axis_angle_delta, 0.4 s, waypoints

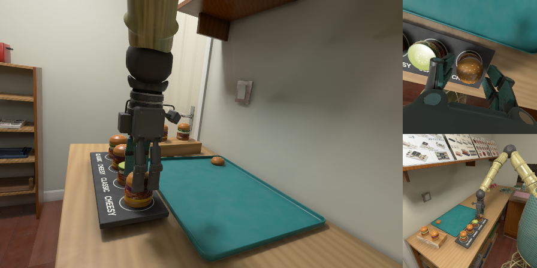R 554 -124 90, 0 0 -100, -6 -100 0, 71. Base. Camera 415 -539 285, 54 81 -21, 84 -53 14

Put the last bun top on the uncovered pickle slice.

position: -0.1 0.1 0.4; rotation: 0.08 -0.95 0.31 0.1; gripper: 7.1
base: 0.0 0.0 0.0
